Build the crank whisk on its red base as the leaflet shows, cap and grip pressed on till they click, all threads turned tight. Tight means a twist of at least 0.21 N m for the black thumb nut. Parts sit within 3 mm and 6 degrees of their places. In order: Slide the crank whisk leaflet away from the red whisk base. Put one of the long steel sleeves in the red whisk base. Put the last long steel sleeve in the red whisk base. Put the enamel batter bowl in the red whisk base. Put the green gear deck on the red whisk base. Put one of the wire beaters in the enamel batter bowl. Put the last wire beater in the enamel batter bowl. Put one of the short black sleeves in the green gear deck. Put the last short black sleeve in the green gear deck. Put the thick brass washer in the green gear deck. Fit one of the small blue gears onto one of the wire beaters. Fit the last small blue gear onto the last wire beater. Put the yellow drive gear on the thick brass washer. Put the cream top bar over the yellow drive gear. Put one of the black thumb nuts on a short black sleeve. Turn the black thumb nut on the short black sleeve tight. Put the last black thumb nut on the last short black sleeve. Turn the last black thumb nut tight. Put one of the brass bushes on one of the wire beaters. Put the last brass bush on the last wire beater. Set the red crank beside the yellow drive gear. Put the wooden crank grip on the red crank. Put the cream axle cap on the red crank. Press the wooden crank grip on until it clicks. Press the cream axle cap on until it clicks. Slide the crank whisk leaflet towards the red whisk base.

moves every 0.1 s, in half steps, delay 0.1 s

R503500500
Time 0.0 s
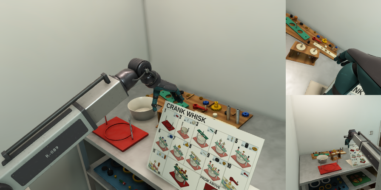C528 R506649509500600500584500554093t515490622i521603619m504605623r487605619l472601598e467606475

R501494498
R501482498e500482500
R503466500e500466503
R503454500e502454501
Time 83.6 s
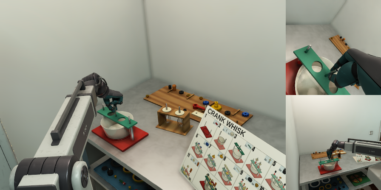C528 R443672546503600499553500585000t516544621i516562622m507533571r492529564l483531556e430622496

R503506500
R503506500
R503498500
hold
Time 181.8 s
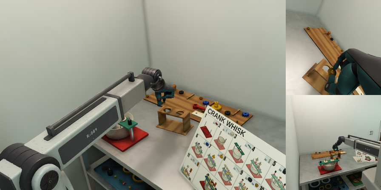C528 R500672550500600500545500589002t518531604i519563605m507532573r492528566l483531558e478622502

R393482495499480502500
R393482495499480502500
R393480495500480503500
R393478495500480503500
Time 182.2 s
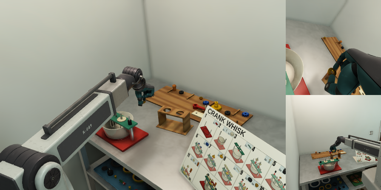C528 R477668549501600500531500595002t518531604i519563605m507532573r492528566l483531558e461619499

R397480496499480502500
R409482495499482502500t499501499i501495497r500501498l500500501
R423486496500484503500
R447490498500490503500
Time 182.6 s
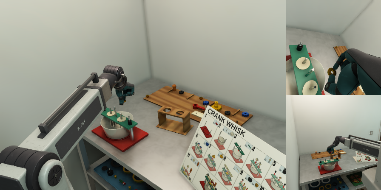C528 R455664548501600500517500598002t518531604i519563605m507532573r492529566l483531558e445616496

R467494499500494503500
R487496500
R497498500
hold
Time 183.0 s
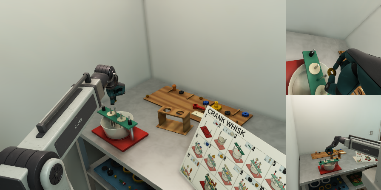C528 R446663548500600500512500599002t518531604i519563604m507532573r492529566l483530558e440615496

hold
hold
R504504498
R504510498
R501512498
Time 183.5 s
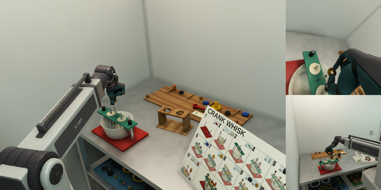C528 R446663548500600500512500599002t518531604i519563604m507532573r492529566l483530558e440615496

R501512498
R501510498
R503510497
R503510497
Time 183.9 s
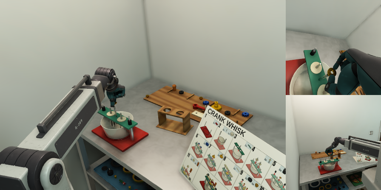C528 R445666548500600500512500599002t518531604i519563604m507532573r492529566l483530558e439617495

R503512500
R503512500
R501510498
R501508498
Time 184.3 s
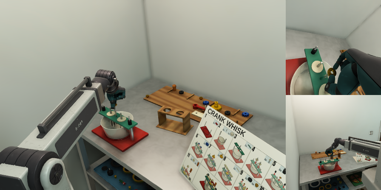C528 R445668547500600500512500599002t518531604i519563604m507532573r492529566l483530558e439619495

R503508500
R503510500
R503510500
R503496500
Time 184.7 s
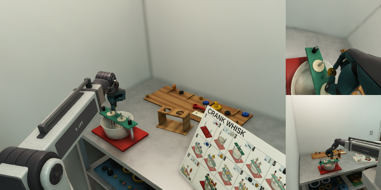C528 R445670547500600500512500599002t518530604i519563604m507532573r492529566l483530558e439620495

hold
hold
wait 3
R503500500500498500500
R504500501500492500500
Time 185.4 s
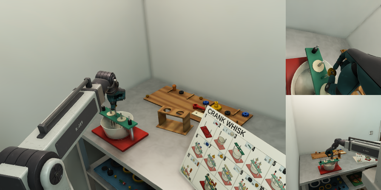C528 R445669547500600500512500599002t518530604i519563604m507532573r492529566l483530558e439620495

R504500501500488500500
hold
R502500501500500500500
R500500500500514500500
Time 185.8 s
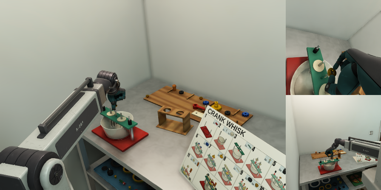C528 R446670548500600500506500600002t518530604i519563604m507532573r492529566l483530558e441620495

R500500497500524500500t501503498i500496498
hold
R503500497500502500500
R504500498500486500500
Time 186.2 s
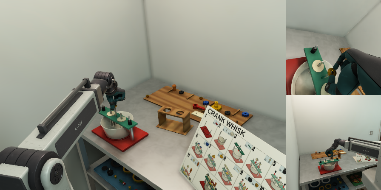C528 R445670547500600500517500599002t518531604i519563604m507532573r492529566l483530558e438620495

R506500499500478500500
R507500501502484501500
R507500501502498501500
R504500501500516500500
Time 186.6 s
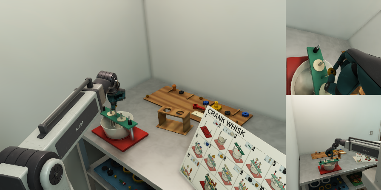C528 R446670547500600500506500600002t519531604i518563604m507532573r492529566l483530558e441620495

R503500503500524500500
R500498503500516500500
R500498503500502500500
R500500500500492500500
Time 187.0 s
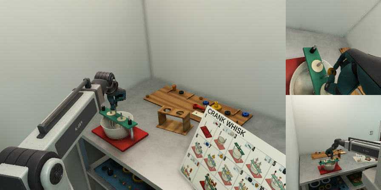C528 R446670548500600500518500598002t519531604i518563604m507532573r492529566l483530558e438620495

R501502498500488503500
R503502497501492506500t499502498i501495498
R503506500499498507500
R503510500
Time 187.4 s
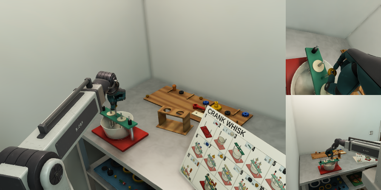C528 R445670547498600500512500599002t519531604i518563605m507532573r492529566l483530558e440621495

R503512500
R503512500
R503510500
R503510500
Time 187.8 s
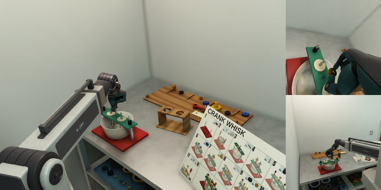C528 R445672547496600500512500599002t518531604i518563605m507532573r492529566l483530558e441622495

R503512500
R503512500
R503510500
R503510500
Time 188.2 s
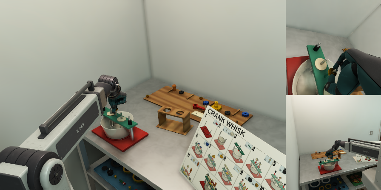C528 R445675547496600500512500599002t518531604i518563605m507532573r492529566l483530558e441624495

R503512500
R503512500
R503512500
R503512500
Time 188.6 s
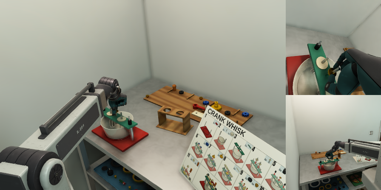C528 R445677547496600500512500599002t518531604i518563605m507532573r492529566l483530558e441626495

R503510500
R503510500
R503512503
R503512503
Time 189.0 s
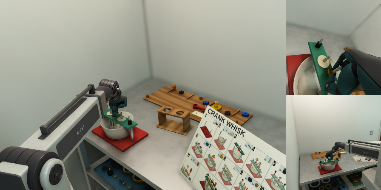C528 R445679547496600500512500599002t519531604i518563605m507532573r492529566l483530558e441628495

R503498500
hold
hold
hold
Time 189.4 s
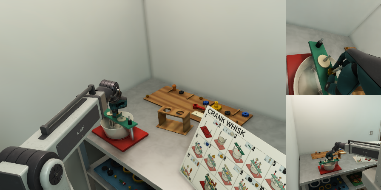C528 R445680547497600500512500599002t519531604i519563605m507532573r492529566l483530558e441629495

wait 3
R503504503t498502497
R503508503
R503500500
hold
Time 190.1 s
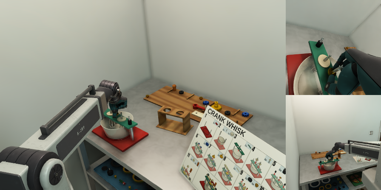C528 R445681547496600500512500599002t518530604i519563605m507532573r492529566l483530558e441629495

hold
hold
Rt501503499i501496498
Rt501503501i500497499
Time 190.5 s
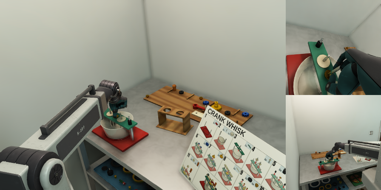C528 R445680547497600500512500599000t517532602i519559603m507532573r492529566l483530558e441629495

hold
Rt500501501i500499500m500501501r500500499l501500502
Rt500496502i499505502m500501506r500500503l501501505
Rt499491502i498512503r499501510l501500507
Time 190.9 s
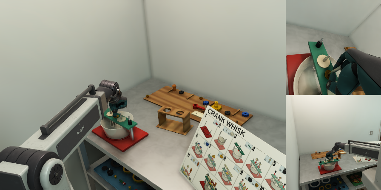C528 R445680547497600500512500599000t518535603i519557602m507533573r492529566l483530559e441629495

Rt500490501i498514503m500503511l499501507
Rr499502506l500501505
Rm499502507r500501503l500501503
Rt500499500m499501503r500501503l500501502
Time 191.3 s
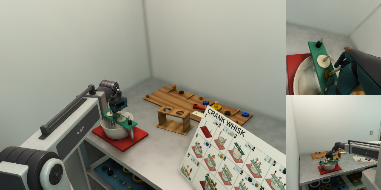C528 R445680547497600500512500599013t518525604i517571605m507535584r491531575l482531566e441629495

Rm500501502l500501502
R503492500m500501501l500501504
R503478500
R503468500
R503464500
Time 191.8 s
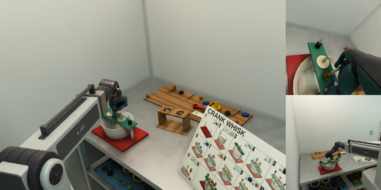C528 R445678547497600500512500599015t517524604i517572606m506536586r491531578l482532570e441627495

R503470500
R503484500
hold
hold
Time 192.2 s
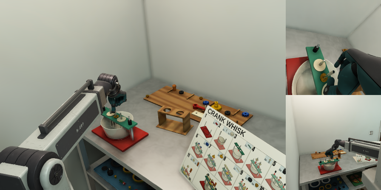C528 R445672548497600500512500599015t517524604i517572606m506536586r491531579l482532570e441623495

hold
Rt500498503i499503504
Rt501490510i498512511
Rt502479516i498524514
Rt499471515i499526509
Rt497475508i500517503
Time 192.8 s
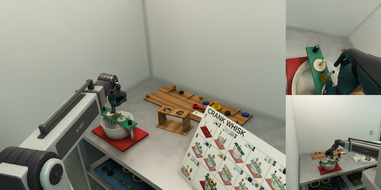C528 R445673548497600500512500599029t518516614i515583616m506536587r491531579l482532570e441623495

Ri501510498
hold
Ri500503499
R503498500i500501500
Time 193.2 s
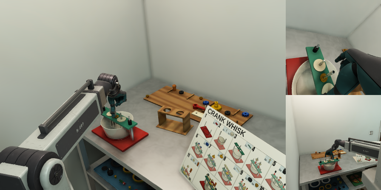C528 R445673548497600500512500599063t516491622i516602618m506536587r491531579l482532570e441623495

R503482500
R503464500
R501460498
R501468498
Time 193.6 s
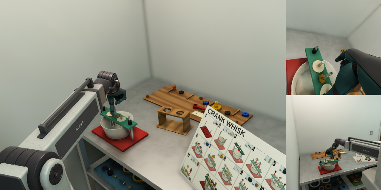C528 R445669548497600500512500599064t515491622i516603618m506536587r491531579l482532570e441620495

R503484500
hold
hold
hold
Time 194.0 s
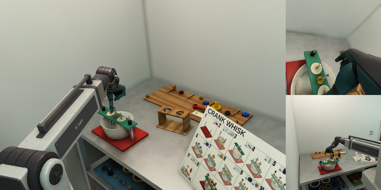C528 R445665548497600500512500599064t515491622i516603618m506536587r491531579l482532570e441616495

B503501500
B514503500
R504500501 B529506500
B542509500
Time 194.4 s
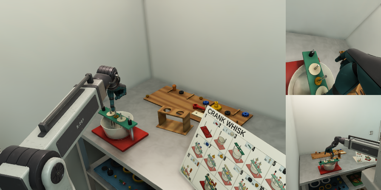C528 R447664550497600500512500599064t515491622i516603618m506536587r491531579l482532570e442616497

B548510500
B548510500
B542509500
B530507500
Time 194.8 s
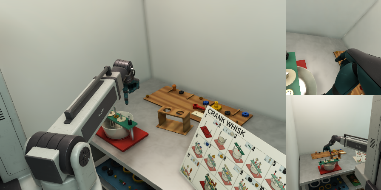C528 R463665565496600500512501599064t515491622i516603618m506536587r491531579l482532570e456616511

B514503500
hold
hold
hold
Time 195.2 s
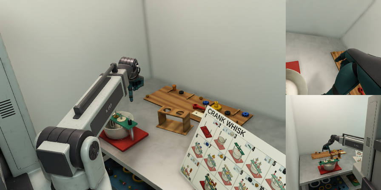C528 R466664568496600500512500599064t515491622i516603618m506536587r491531579l482532570e462616516

hold
hold
hold
hold
R522502502500502500500t500505500i500497501
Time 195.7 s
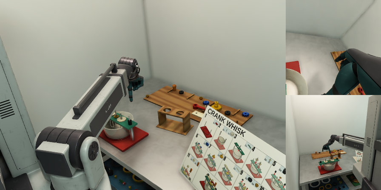C528 R467665569496600500512500599064t515491622i516603618m506536587r491531579l482532570e462616516

R545506505500506500500t500508500i500494502
R569510510500510500500t500511500i500492502
R588514512500514500500t500511500i500492502
R599516511500514500500t499511500i499493502
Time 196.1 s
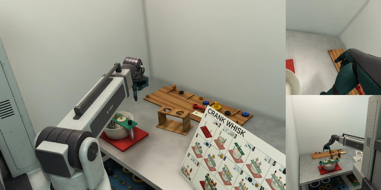C528 R475666570496600500516501599054t516498622i516598620m506536587r491531579l482532570e468617518

R602516511501514498500t499511500
R605516511500516497500t500510500i500495501
R603516509500516497500t500507500i500493501
R603516507501516498500t500505500i500490501
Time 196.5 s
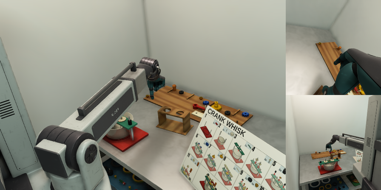C528 R496670573497600500527501596038t515511622i515591622m506536587r491531579l482532570e483620522

R606516504501516498500t500504500i500491501
R605518501500516497500t500502500i500495500
R604518499498516499500t500496500i500492500m500499499r500499498l500500499
R604516499498516499500t500493500i500499500m500500501r500500499l500500501
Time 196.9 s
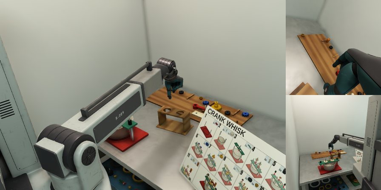C528 R518673574497600501538500593027t515516622i515581623m506536587r491531579l482532570e499623525

R603516497501516498500t500497500i500498500l500500501
R603516494501514498500t500503500m500500501
R604516492500514497500t500504500
R604516489500516497500t500504500
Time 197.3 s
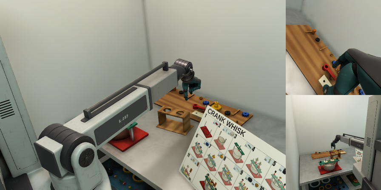C528 R540677574498600501548500588030t515513622i515578623m506536587r491531579l482532570e516626527

R603516488500516497500i500497500m500500499
R602516485500516497500t500506499i500492500m500499497r500499496l501500498
R604516484501516498500t500501500i499500500m500501500r500500499l500501500
R603516481500516500500t500501500i500499500m500501500
